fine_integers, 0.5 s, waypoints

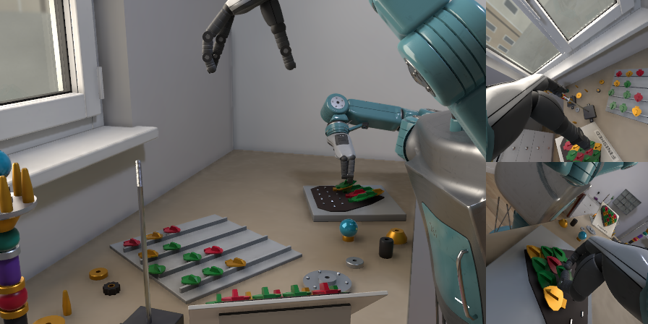R 260 -424 56, -9 7 -99, 15 99 6, 0, tips 17 35 106, 19 52 108, 7 45 63. L 561 87 416, 0 0 -100, -100 0 0, 96, tips 15 12 123, 21 -106 124, 4 -106 125. Base. Camera 618 846 464, -5 -96 -26, -100 6 -1
26004,-42376,5612,-2249,-30353,-980,0,1734,3532,10635,1901,5161,10843,680,4452,6281,56066,8714,41553,22221,-22206,-4,9600,1520,1198,12310,2118,-10566,12424,410,-10619,12530,0,0,0

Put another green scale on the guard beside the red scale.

26102,-42129,4324,-2259,-30338,-963,0,1779,4129,10378,1971,4574,10481,680,4455,6272,56069,8709,41557,22221,-22207,-3,9600,1520,1198,12310,2118,-10566,12424,410,-10619,12530,-6,7,-1
